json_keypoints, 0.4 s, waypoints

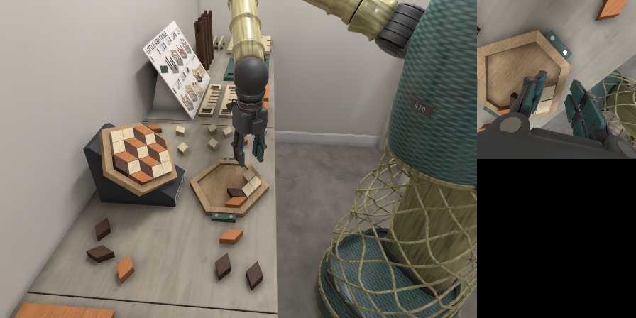R 576 -192 70, 0 1 -100, -100 0 0, 45. Base. Camera 900 472 584, -33 -74 -58, -92 40 0
{"arm": {"points": [576.2, -192.4, 190.1, 609.0, -191.5, 70.1, 543.8, -191.8, 70.0]}, "base": [0.0, 0.0, 0.000]}

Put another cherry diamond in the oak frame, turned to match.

{"arm": {"points": [525.2, -349.2, 182.4, 557.0, -351.1, 62.2, 492.0, -346.4, 62.6]}, "base": [0.1, 0.0, 0.001]}
